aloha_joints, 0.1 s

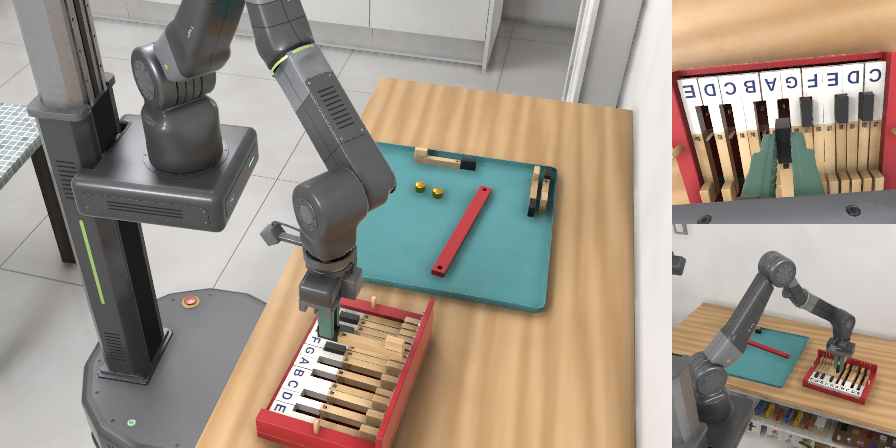R joints 41 49 78 0 53 148, 434 -412 121, 0 0 -100, 15 99 0, 11. Torso joints 483. Base. Camera 610 -1197 965, -16 76 -63, 98 20 -1
[0.715, 0.861, 1.354, -0.002, 0.927, 2.578, 0.10, 0.483, 0.000, 0.000, 0.000]

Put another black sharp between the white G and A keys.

[0.715, 0.882, 1.360, -0.002, 0.901, 2.573, 0.00, 0.483, 0.000, 0.000, 0.000]
